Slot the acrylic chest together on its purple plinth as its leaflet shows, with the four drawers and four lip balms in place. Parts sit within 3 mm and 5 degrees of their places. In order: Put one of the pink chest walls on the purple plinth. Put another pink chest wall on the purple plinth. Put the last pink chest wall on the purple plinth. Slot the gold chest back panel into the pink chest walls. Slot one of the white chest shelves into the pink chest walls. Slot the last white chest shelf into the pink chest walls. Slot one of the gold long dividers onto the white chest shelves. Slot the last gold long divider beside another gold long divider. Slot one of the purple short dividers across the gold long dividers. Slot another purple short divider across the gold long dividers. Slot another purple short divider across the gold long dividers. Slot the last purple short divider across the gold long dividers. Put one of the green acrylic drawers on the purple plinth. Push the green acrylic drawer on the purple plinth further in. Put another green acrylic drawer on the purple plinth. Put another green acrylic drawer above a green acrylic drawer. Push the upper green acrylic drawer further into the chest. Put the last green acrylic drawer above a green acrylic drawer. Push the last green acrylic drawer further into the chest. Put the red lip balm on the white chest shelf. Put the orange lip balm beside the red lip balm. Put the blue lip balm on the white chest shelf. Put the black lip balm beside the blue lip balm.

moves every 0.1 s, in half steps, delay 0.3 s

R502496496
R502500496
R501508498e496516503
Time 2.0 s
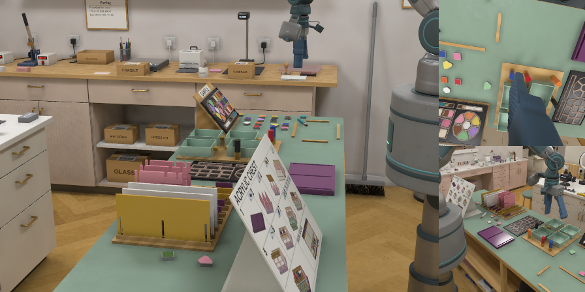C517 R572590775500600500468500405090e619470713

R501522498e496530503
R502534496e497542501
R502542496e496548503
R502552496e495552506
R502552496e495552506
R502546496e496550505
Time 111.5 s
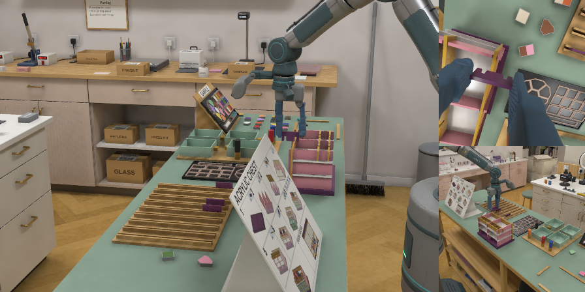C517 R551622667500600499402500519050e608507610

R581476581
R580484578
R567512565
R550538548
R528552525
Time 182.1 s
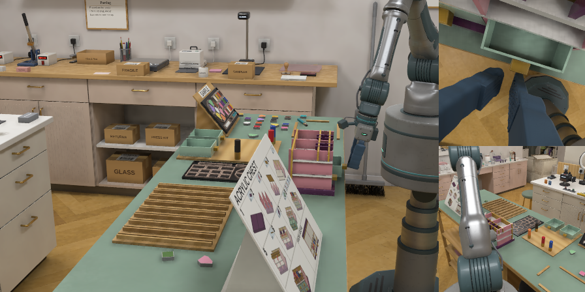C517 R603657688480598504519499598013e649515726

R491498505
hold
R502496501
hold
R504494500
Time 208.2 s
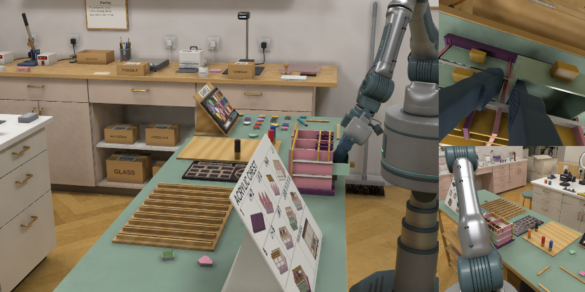C517 R591646676460591508481500402013e653515722

R555466464497500483500
R566490454497500479500
R568514450496500476500
R558526457497500479500
R533538473498500486500
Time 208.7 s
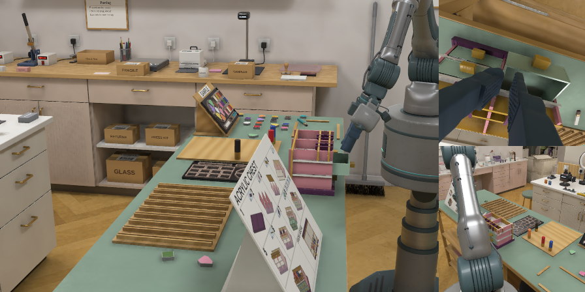C517 R599637670467594506481500402013e659511724

R508544493499500493500
R487530505
R474512508
R463498509
R457498511
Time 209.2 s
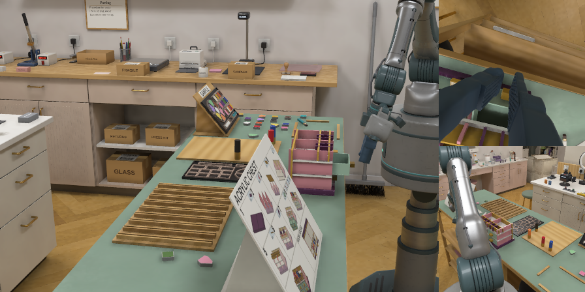C517 R607645662479598505481501402013e656517718

R455498510
R460498510
R468496507
R480496506
hold
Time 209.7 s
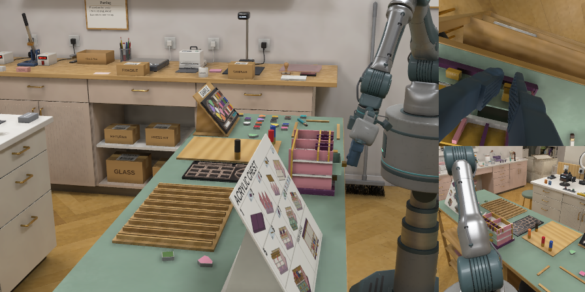C517 R596646664480598504481500402013e651519719

R499498502
hold
hold
R513478500
R522456500500502500522
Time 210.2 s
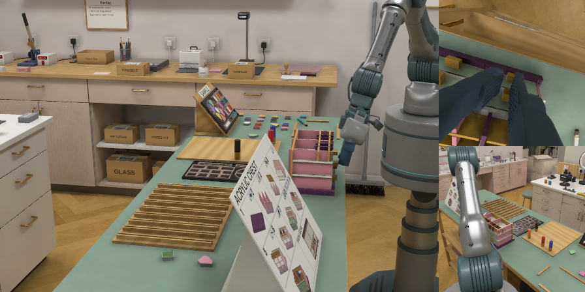C517 R593646665479598504481500402013e649520719

R514426513498508499500
R493414534498516499500
R468426562496528498500
R455454585495538496500
R447476597495542496500
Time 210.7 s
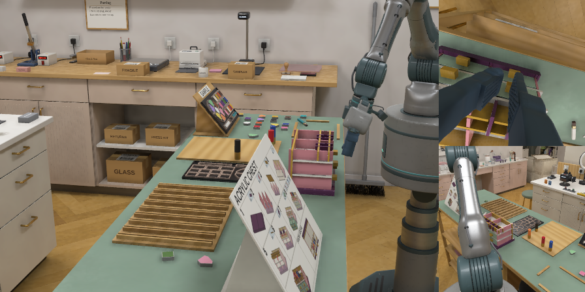C517 R594632669480598505473499404035e653513725

R448486599495546496500
R450490600495546497500
R450492600495546497500
R447492601496546498500
R448492599497546496500
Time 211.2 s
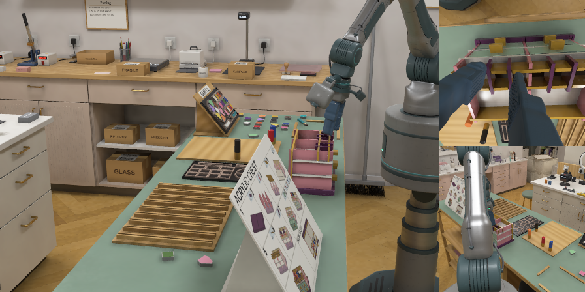C517 R582627691486599506442496419035e649507739

R448490599495546496500
R448490599495546497500
R446490600496546498500
R448492599497546496500
R448492599495544496500
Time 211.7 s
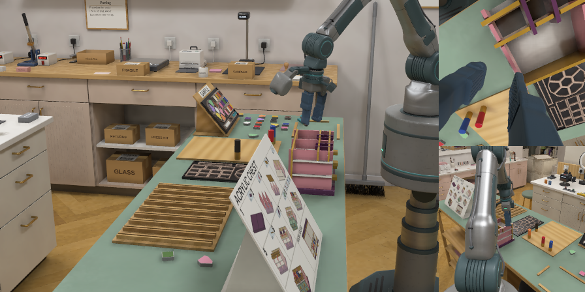C517 R567625719492600505412495453035e642506751

R448492599495544497500
R446494600496546498500
R446498599496546498500
R451518594496542498500
R455540585496538498500
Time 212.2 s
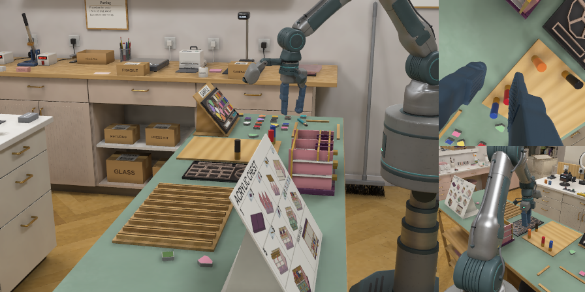C517 R553624745498600503400498492035e634509762

R468562562496528498500
R481570540498518499500
R493564519500508500500
R498548508502504501500
R501526503
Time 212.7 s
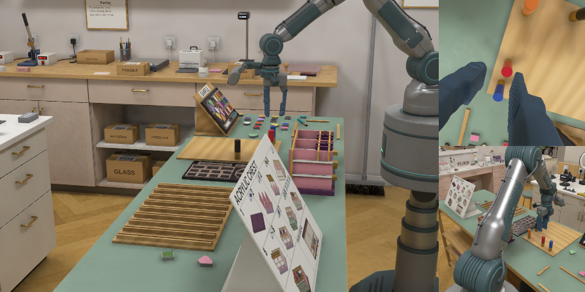C517 R544638761501600500402501519035e622517770

hold
hold
hold
R502514501
R502530501
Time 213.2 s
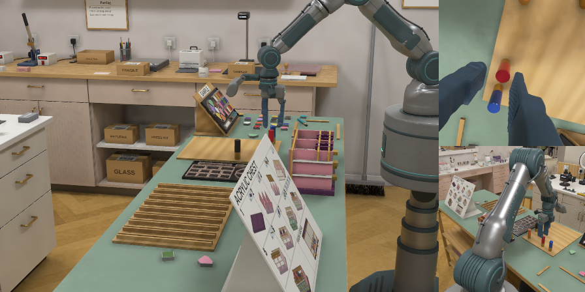C517 R543643761500600501402500520035e619520770

R504540500
R506538501
R507530499
R506522501
R504510500
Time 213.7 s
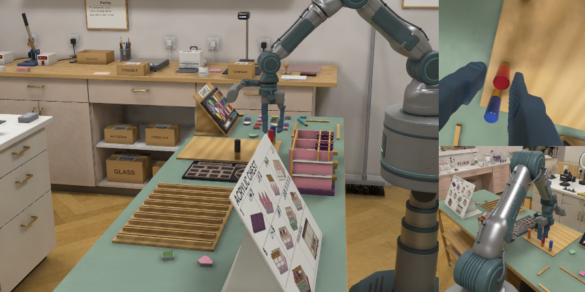C517 R544650761500600501402500519035e616524769

R504502502
hold
R502496501499500502482
R502496501
hold
hold
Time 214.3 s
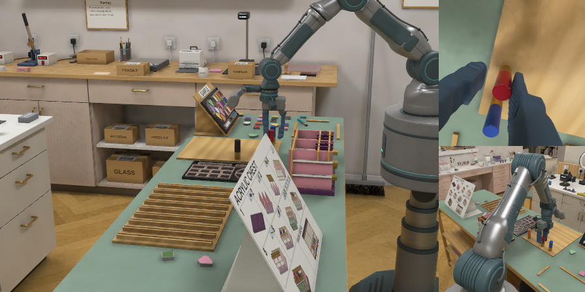C517 R544654761500600500402500519035e615525769

hold
hold
R502482501500500500495
R503456499
R505426494
R510404485
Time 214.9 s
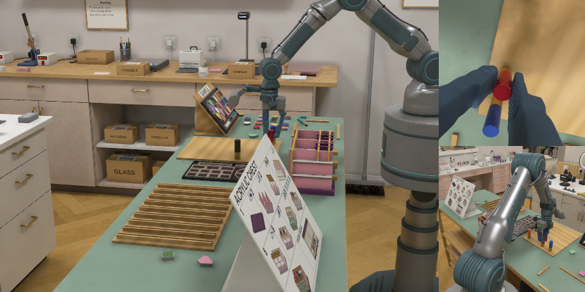C517 R544652761500600500402500519020e615525769

R515396467
R521402450
R528418431
R533436416
R537454404
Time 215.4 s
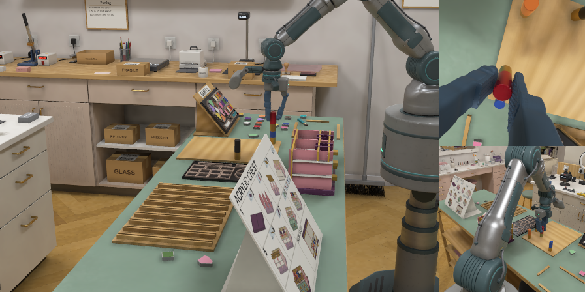C517 R547629753499600501402499520020e626514767

R539468399
R540478397
R540482397
R541484395
R541484395
